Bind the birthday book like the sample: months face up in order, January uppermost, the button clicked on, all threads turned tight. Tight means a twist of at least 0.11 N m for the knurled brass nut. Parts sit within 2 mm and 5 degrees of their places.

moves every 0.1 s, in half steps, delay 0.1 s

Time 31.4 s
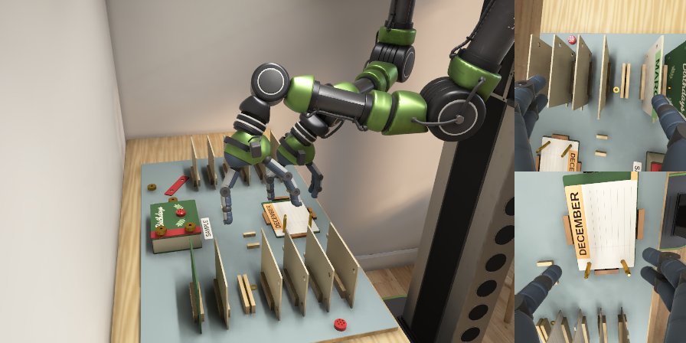C529 R520638481498600507597501523083t500451645i512551647m488550647e594578548 L504618426524589462404517479119t500569645i512432647m488432647e594574445

R432462601521500505500t500512500i500488500m500488500 L525514550510500512500
R432466601523500506500t500512500i500488500m500488500 L528514555512500514500
R432470601523500507500t500512500i500488500m500488500 L531514561514498516500
R430474603523500507500t500505500i500488500m500489500 L537516566515498518500
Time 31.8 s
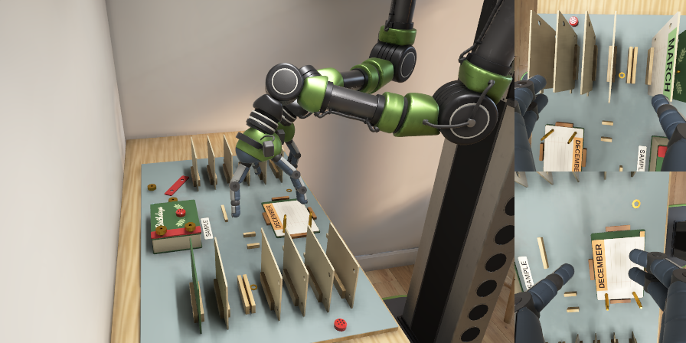C529 R508632499495598520597500524055t500465646i512537647m488536647e594578549 L508621435517593468403511480119t500569645i512432647m488432647e602576445

R432480603525502508500t500505500i500495500m500495500 L538518572517500519500
R432488605525502508500t500503500i500495500m500496500 L541520579517500521500
R432494605527500508500t500505499i500498499m500497499 L544522585519500523500
R432498605527500508500t500501500i500498500m500498500 L547524592521500523500
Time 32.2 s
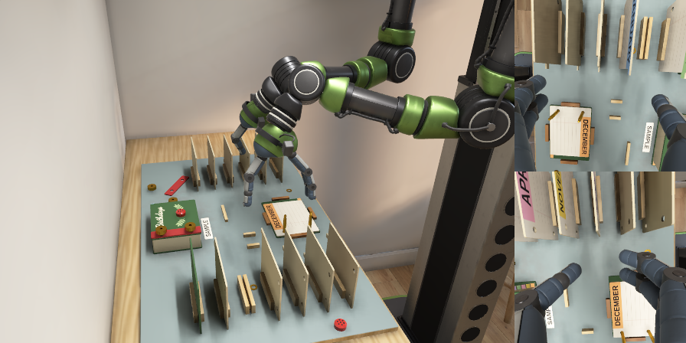C529 R496629518492594534597500523041t500471646i512529647m488529647e592578548 L514624449506597478402501480119t500569645i512432647m488432647e614577444

R432500601525500508500 L552526599522500526500
R435500597523500507500 L552528601524500526500
R443502586521500505500 L546524586521500523500
R453502572519500505500 L535518564516500516500
